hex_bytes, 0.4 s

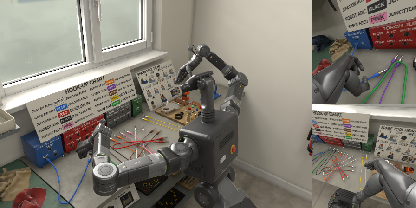R 183 643 1507, -15 79 -60, -70 34 63, 96, tips 15 -12 123, 21 106 124, 4 106 125, -13 107 122, -28 104 102. L -341 903 1107, 0 97 22, 100 0 -2, 8, tips 17 -30 106, 18 -64 107, 6 -43 74, -10 -40 66, -21 -39 60. Base. Camera 974, 1 47 88, 100 -2 0

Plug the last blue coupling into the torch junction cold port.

8017FC8008008008000008008008008008008008008008008008008008008008008267E3945800800800EAC800800800800800800800800800800800800800800800800800800
